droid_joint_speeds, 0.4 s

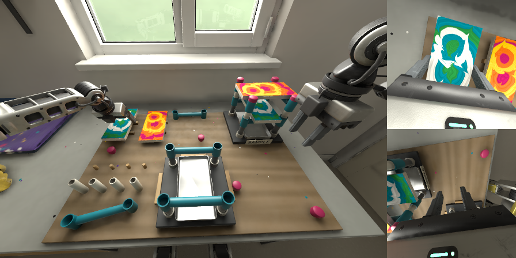R joints 97 74 -81 123 -80 102 -46, 344 -300 209, -1 0 -100, -99 -10 1, 42. L joints 77 51 -87 80 -110 61 -146, 591 314 60, 41 0 -91, 0 -100 0, 95. Torso joints 368. Base. Head -2 45. Camera 122 -3 463, 71 -3 -71, -4 -100 0

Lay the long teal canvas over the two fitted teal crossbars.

[0.00, 0.00, 0.00, 0.00, 0.00, 0.00, 0.00, 0.62, 0.21, 0.13, 0.06, 0.75, -0.08, 0.44, 0.56, 0.14, 0.000, 0.000, 0.000, 0.000, 0.00, 0.00]
